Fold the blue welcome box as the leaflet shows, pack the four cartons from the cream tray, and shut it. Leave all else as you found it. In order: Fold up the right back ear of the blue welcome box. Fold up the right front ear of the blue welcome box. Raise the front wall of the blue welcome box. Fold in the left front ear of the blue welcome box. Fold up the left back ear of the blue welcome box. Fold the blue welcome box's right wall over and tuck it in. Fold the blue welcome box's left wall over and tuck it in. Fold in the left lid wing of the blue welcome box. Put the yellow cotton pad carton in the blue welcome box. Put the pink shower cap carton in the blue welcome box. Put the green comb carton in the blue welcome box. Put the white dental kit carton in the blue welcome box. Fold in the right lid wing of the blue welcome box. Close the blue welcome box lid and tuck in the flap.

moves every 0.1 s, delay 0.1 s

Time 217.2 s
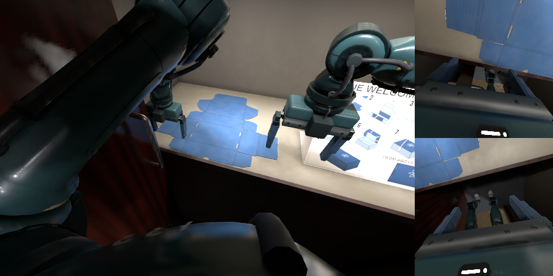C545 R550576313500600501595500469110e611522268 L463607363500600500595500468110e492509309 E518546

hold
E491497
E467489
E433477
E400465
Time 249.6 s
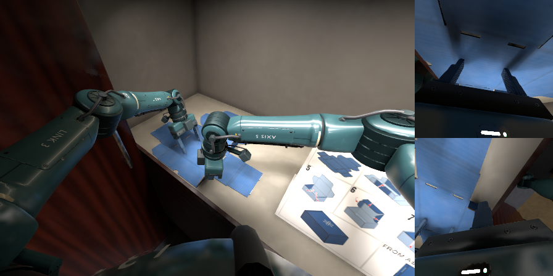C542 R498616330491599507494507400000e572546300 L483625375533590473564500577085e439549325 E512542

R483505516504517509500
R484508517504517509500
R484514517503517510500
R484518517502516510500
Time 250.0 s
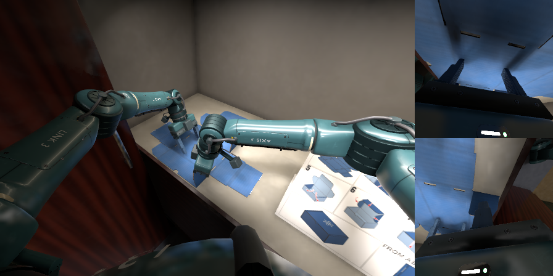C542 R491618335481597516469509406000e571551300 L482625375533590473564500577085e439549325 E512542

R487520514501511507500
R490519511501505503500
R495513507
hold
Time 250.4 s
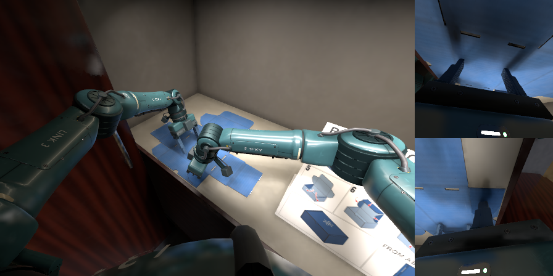C542 R487625339477595520459509409000e567556300 L482625375533590473564500577085e439549325 E512542

hold
hold
hold
hold
hold
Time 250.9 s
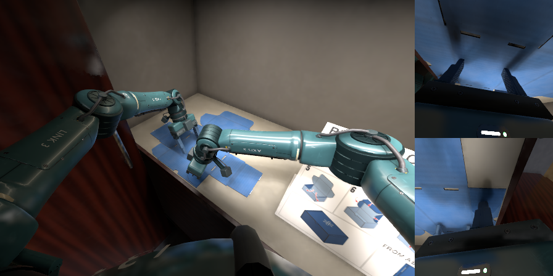C542 R487625339476595520459509409000e567556300 L482625375533590473564500577085e439549325 E512542

hold
hold
R499503504
R499504505
hold
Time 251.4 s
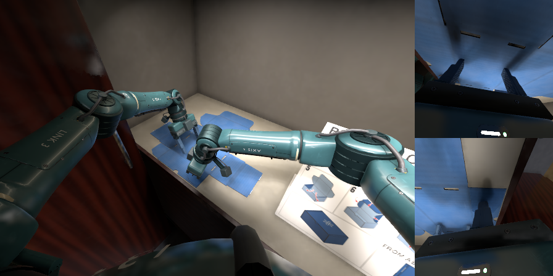C542 R487625339476595520459509409000e567556300 L482625375533590473564500577085e439549325 E512542

hold
R498484503496507499540
R495466500492513496540
R486467491489514494540
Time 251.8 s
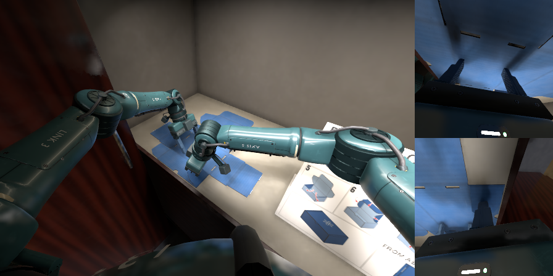C542 R486618339480597517450505413007e565552301 L482625375533590473564500577085e439549325 E512542

R476483482487511493540
R467500475486508492540
R463513472487506492534
R471525478490504494500
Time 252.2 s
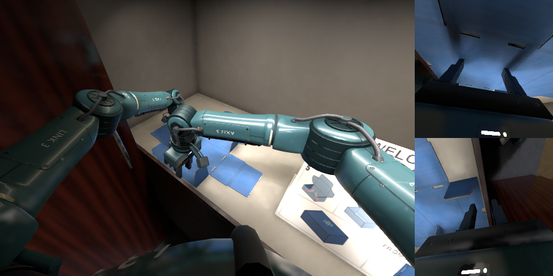C542 R473615329492600500439495421043e547550301 L482625375533590473564500577085e439549325 E512542

R484532489494503496500
R495530498
R499523503
R503513506
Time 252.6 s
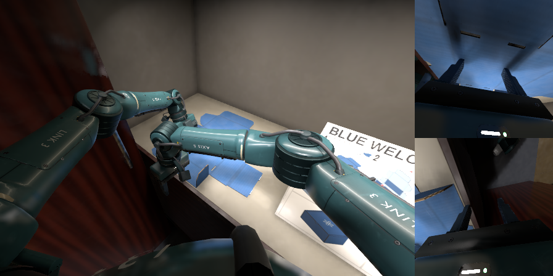C542 R469626325496600495437494423059e539556299 L482625375533590473564500577085e439549325 E512542

R504506507
R506504509
R507503511
R506498510
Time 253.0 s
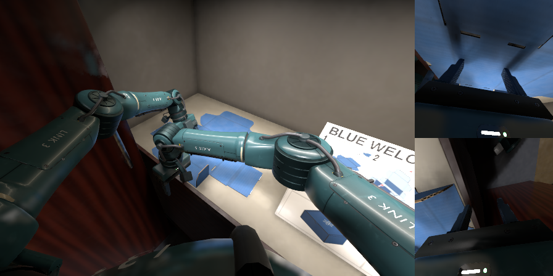C542 R470627327496600495437494422058e540557299 L483625375533590473564500577085e440550325 E512542

R505493508
R506486509
R507483511
R510480514
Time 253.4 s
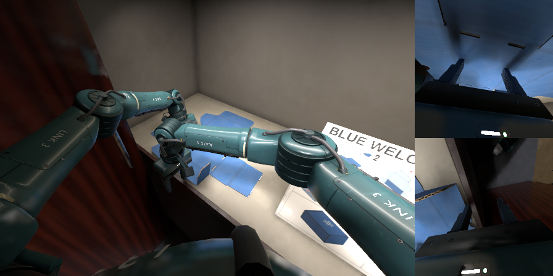C542 R471622328495600494437492422057e541554300 L483625375533590473563500577085e440550325 E512542

R512478517
R513476519502500499500
R498508500500500500500 L500503502500500500500
hold
